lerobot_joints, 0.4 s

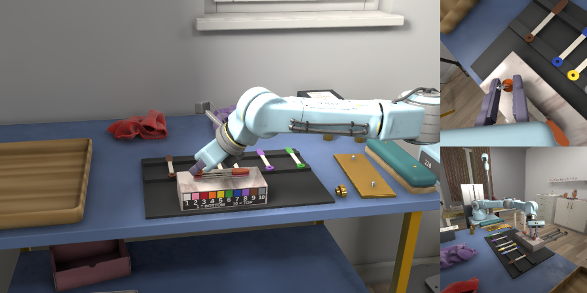R joints -37 85 -90 46 -97 -64 50, 841 128 85, 57 -38 -72, -57 -82 -2, 20. Torso joints 438. Camera 960 1059 547, -16 -90 -41, -99 17 1
{"j1.pos": -37.3, "j2.pos": 85.2, "j3.pos": -90.0, "j4.pos": 46.3, "j5.pos": -97.0, "j6.pos": -63.7, "j7.pos": 49.6, "grip.pos": 27, "t1.pos": 437.6}

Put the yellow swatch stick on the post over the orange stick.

{"j1.pos": -37.5, "j2.pos": 85.1, "j3.pos": -90.0, "j4.pos": 47.0, "j5.pos": -96.9, "j6.pos": -63.4, "j7.pos": 49.0, "grip.pos": 40, "t1.pos": 437.7}
